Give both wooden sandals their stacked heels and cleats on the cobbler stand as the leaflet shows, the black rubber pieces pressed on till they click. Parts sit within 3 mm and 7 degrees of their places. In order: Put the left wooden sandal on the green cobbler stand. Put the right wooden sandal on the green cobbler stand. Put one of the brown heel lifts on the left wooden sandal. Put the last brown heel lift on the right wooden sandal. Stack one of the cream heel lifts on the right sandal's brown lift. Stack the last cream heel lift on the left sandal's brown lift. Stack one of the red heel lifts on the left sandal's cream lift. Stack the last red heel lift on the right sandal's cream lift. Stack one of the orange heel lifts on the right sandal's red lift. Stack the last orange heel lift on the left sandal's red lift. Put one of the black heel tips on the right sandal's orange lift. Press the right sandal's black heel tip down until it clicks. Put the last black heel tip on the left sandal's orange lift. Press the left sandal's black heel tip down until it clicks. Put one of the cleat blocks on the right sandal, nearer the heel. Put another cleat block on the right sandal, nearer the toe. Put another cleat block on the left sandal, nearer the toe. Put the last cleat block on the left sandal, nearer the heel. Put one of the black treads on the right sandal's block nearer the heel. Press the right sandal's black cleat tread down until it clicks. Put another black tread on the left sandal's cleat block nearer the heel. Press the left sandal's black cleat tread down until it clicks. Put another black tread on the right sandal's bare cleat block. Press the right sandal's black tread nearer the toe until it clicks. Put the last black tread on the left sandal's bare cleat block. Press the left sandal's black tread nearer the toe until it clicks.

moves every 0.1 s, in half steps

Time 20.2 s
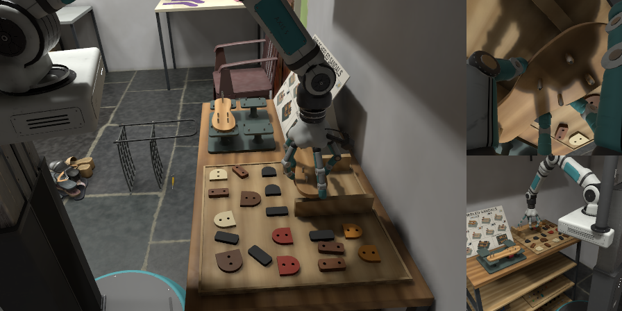C534 R542634433500600500401500517071t500456646i600467639m525537646r476535646l400468639e474495428

Rl507502504
Ri494502504l507502504
Rm494484496r506487496l507502504
hold
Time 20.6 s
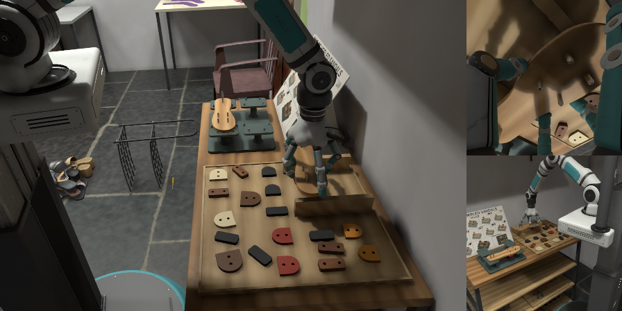C534 R542633433500600500401500517071t500456647i599468640m525537646r475535646l408470644e474494428

Rt500519494i496501502l504501502
R497490501
R495478504
R486470520i494502503m495484496
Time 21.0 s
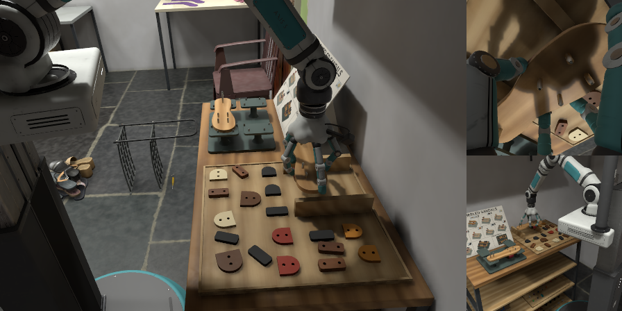C534 R541631433500600500401500517071t500456646i599468640m525537646r475535646l411471645e473493428

R473468545
R464468572
R457468591i493502504m496483496
R455472603
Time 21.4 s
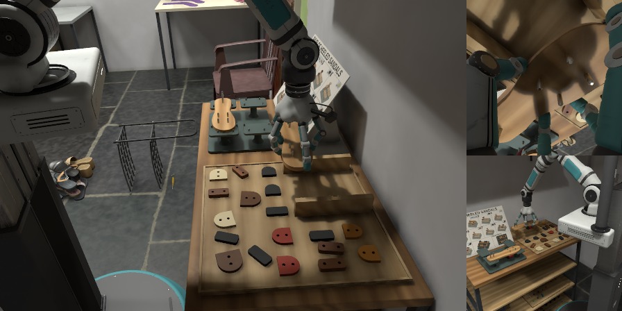C534 R534625450501600500401501517071t500456646i599468640m525536646r475535646l411471645e468486435

R456476609
R460480611
R460484611502498501500
R461488612m497482495r506487496
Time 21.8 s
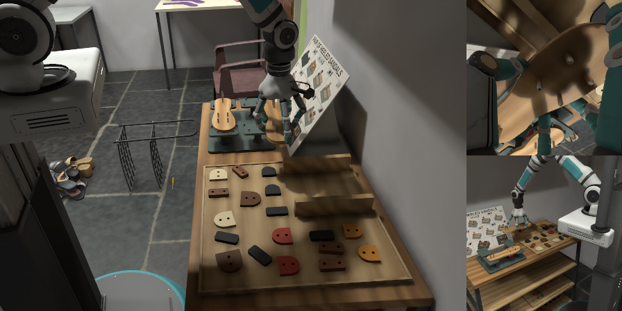C534 R526621474500600500401500516071t500456646i599467640m525536646r475535646l411471645e462483447

R463490613
R466496612
R466502612
R468510612
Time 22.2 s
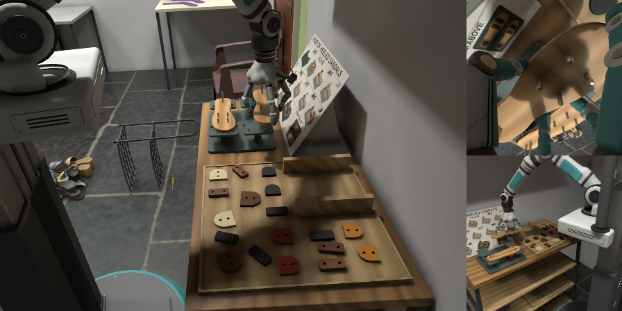C534 R520621496500600500401500516071t500456647i599467640m525536646r475535646l411471645e458485459

R471518611500498500500
R472532597
R479548578
R487552548m498482495r505486496
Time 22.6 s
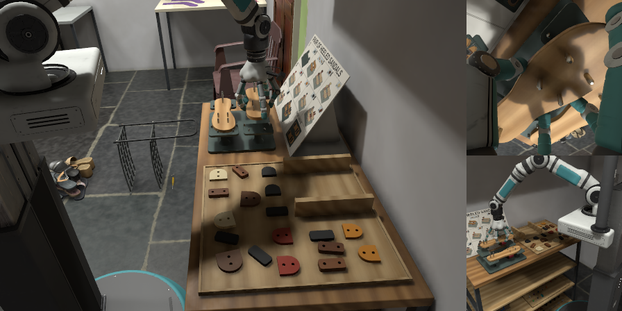C534 R514630519500600499401500515071t500456647i599467640m525536646r475535646l411471645e457495472

R493544519
R498526503
R498510499
hold
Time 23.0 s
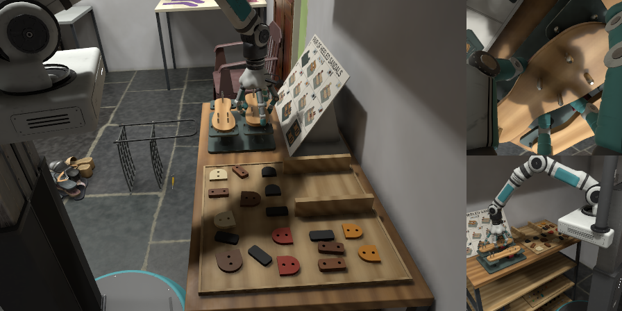C534 R514635521500600499401500515071t500455647i599467640m525536646r475534646l411471645e458500474

hold
hold
hold
Rm499481495r504487496
R500496496
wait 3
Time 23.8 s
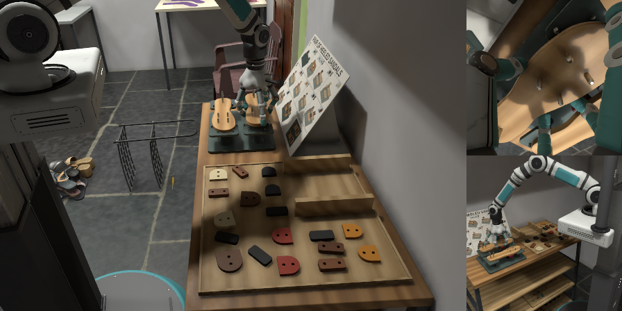C534 R514635521500600500401500515071t500455647i599467640m526536646r475534646l411471645e458500474

R497506498
R495512497502502501500
R497516498
R499514497
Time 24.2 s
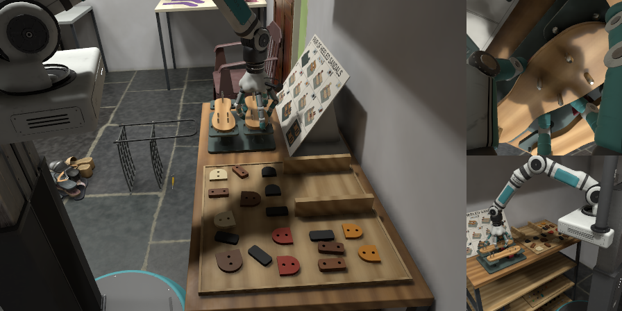C534 R514639521499600500401499516071t500455647i599467640m526536646r475534646l411471645e459502475

R499508497
Ri494503504m499481495r503487497
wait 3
Rt500515496i496502503m496488497r503491498
Rt500505499i498501501m500495499r501497499
Rt500499500i499500500m501500500r500500501
Ri499500500m501500500r499500500
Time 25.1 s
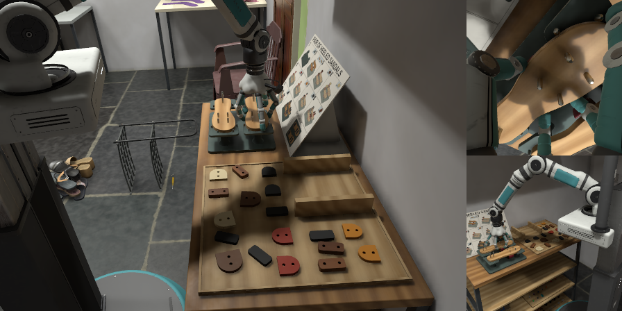C534 R514639520500600500401500516074t500453647i599466639m526537647r475536647l411471645e459503475

R499500497m501500500r499500500
Rt500499500i500500501m501500500r499501500
Rt500497500i499501501m503502500r498502500
Rt500495500i504500498m504504500r496505500l495498497
Ri504500497m505505500l489496494
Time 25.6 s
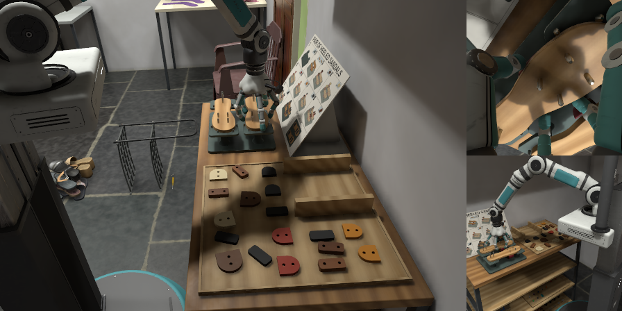C534 R514639520500600500401500516080t500450647i600466639m528539647r473538647l410471645e460503475

Rt500498500i511497492m502502500l478493485
Rl483495488
Ri508498494l488496491
hold
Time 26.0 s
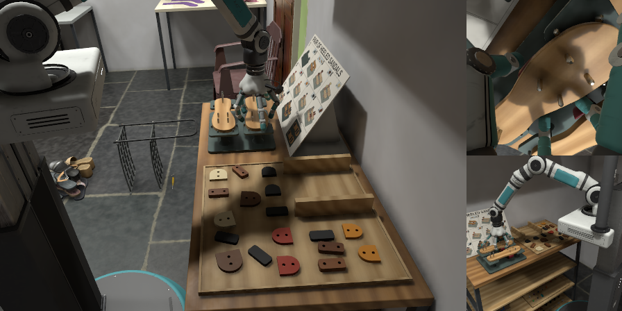C534 R514640520499600500401499516086t500449647i610464632m531542647r471541647l391465633e460503475

hold
R499480495500502500500i501499499l499500499
R496464488500508500500t500502500i502499498m499499500r501498500
R493454465501526498500t500505500m497496500r503496500
